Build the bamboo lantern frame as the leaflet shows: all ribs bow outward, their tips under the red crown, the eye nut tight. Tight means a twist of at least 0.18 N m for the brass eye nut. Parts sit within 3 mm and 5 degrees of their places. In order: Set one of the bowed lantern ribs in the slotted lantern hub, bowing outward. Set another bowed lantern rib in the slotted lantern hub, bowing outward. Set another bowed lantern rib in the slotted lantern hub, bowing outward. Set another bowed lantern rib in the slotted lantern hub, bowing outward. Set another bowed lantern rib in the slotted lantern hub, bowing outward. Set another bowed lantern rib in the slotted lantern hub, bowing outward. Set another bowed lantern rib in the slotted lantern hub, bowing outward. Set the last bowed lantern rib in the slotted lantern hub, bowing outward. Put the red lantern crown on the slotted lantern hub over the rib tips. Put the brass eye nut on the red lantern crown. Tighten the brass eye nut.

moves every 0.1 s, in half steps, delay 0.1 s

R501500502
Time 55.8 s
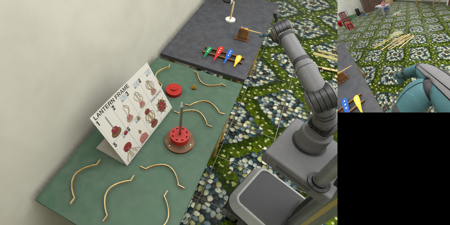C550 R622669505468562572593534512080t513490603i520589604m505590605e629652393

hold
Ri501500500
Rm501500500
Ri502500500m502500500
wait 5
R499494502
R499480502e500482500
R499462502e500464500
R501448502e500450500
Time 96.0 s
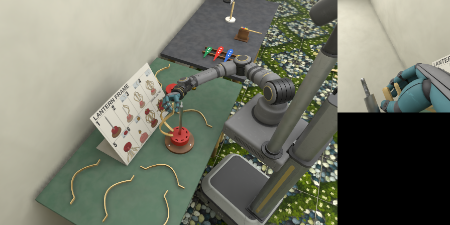C550 R507703424515504401410459484015t513526604i520553605m505553605e596705499

R501486502
R501478502
R500470500
R501468502508502502500
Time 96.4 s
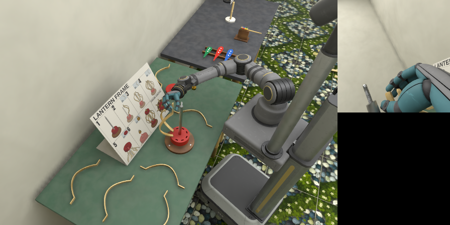C550 R507701424515504401410459484015t513525604i520553605m505553605e596704499

R503468505521506506500
R504472509533510509500
R505474514539512509500
R504478522539512509500
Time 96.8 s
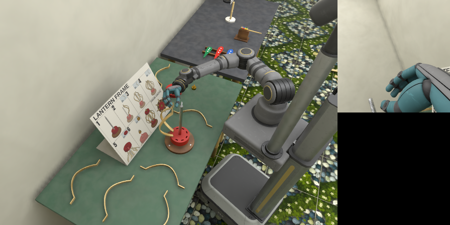C550 R507696425511519402411458482015t513525604i520553605m505553605e598696501

R505480528539512509500
R505482535539514509500
R505486541540514507500
R506490547538516506500
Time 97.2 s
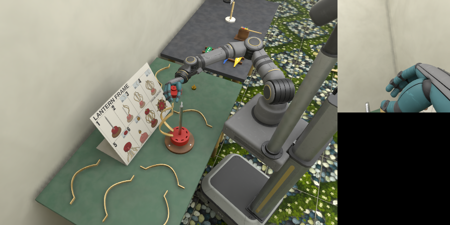C550 R508693431501543410412458479015t513525604i520553605m505553605e603681502

R506494553538516506500
R504498561538516506500
R504502568538516504500
R503508573538518504500
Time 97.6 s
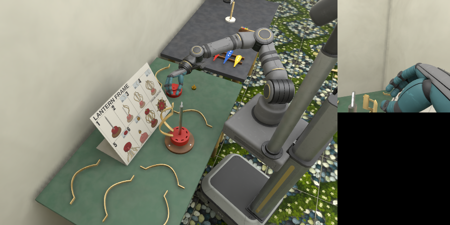C550 R508693441490564424411460478015t513525604i520553605m505553605e610669501

R501514579539518502500
R499520587539520502500
R498524593537520500500
R497530596535522499500
